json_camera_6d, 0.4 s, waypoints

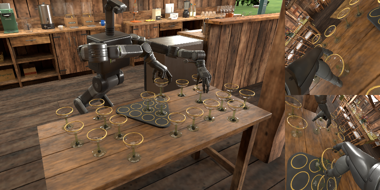R 116 -86 1308, 3 91 40, 97 7 -23, 79, tips 16 2 125, 23 98 126, 6 95 126, -10 43 56, -22 42 51. L 398 -49 1415, 2 90 43, -26 -41 87, 96, tips 15 13 123, 23 -104 125, 6 -106 126, -10 -40 66, -21 -39 60. Base. Camera 1423, -2 -90 -43
{"right": {"position": [0.116, -0.086, 1.308], "rotation": [0.237, -0.397, 0.887, 0.971, 0.071, -0.228], "gripper": 0.079, "thumb": [0.016, 0.002, 0.125], "index": [0.023, 0.098, 0.126], "middle": [0.006, 0.095, 0.126], "ring": [-0.010, 0.043, 0.056], "little": [-0.022, 0.042, 0.051]}, "left": {"position": [0.398, -0.049, 1.415], "rotation": [-0.964, 0.129, -0.231, -0.264, -0.411, 0.873], "gripper": 0.096, "thumb": [0.015, 0.013, 0.123], "index": [0.023, -0.104, 0.125], "middle": [0.006, -0.106, 0.126], "ring": [-0.010, -0.040, 0.066], "little": [-0.021, -0.039, 0.060]}, "base": [0.000, 0.000, 0.000]}

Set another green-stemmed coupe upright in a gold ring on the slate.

{"right": {"position": [0.117, -0.027, 1.337], "rotation": [0.236, -0.397, 0.887, 0.971, 0.071, -0.227], "gripper": 0.065, "thumb": [0.018, 0.044, 0.119], "index": [0.022, 0.077, 0.128], "middle": [0.006, 0.072, 0.123], "ring": [-0.011, 0.042, 0.056], "little": [-0.021, 0.041, 0.052]}, "left": {"position": [0.398, -0.046, 1.417], "rotation": [-0.964, 0.131, -0.230, -0.264, -0.411, 0.872], "gripper": 0.096, "thumb": [0.015, 0.013, 0.123], "index": [0.024, -0.106, 0.125], "middle": [0.006, -0.107, 0.126], "ring": [-0.010, -0.040, 0.066], "little": [-0.021, -0.039, 0.060]}, "base": [0.000, 0.000, 0.000]}
